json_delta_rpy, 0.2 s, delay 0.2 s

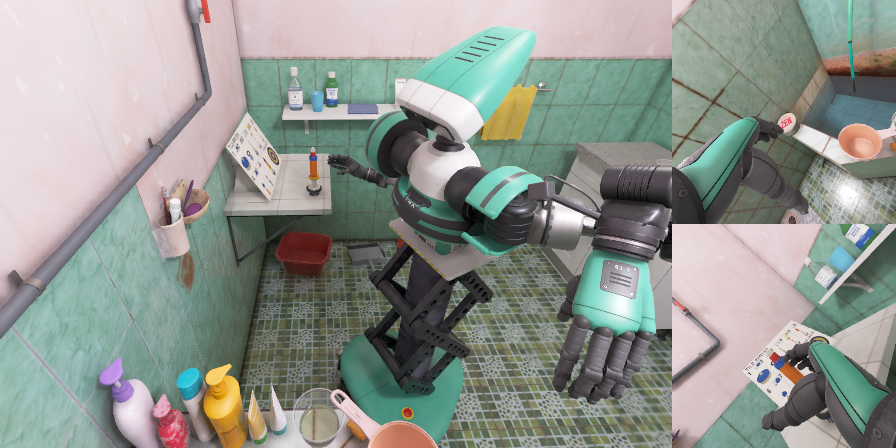R 24 -606 987, 99 -6 11, -9 -97 23, 85, tips 15 -4 125, 21 97 126, 4 97 125, -13 98 121, -27 98 106. L 241 485 1261, 0 0 -100, -81 -58 0, 96, tips 15 12 123, 21 -106 124, 4 -106 125, -13 -107 122, -28 -104 102. Base. Camera 637 588 1660, -37 -72 -59, -89 46 1

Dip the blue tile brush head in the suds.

{"right": {"position": {"x": 0.7, "y": -13.1, "z": -4.2}, "rotation": {"roll": -0.2, "pitch": 0.1, "yaw": -2.4}}}
